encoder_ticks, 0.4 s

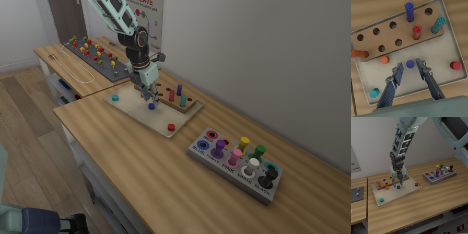R joints -41 46 -7 95 3 22 10, 532 346 53, 27 12 -95, 42 -91 0, 43. Torso joints 369. Base. Camera 287 -248 517, 41 64 -65, 89 -45 10
1580,2570,1970,3133,2084,2298,2158,43,369,0,0,2048

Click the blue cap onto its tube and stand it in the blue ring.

1584,2585,1974,3134,2085,2281,2156,43,369,0,0,2048
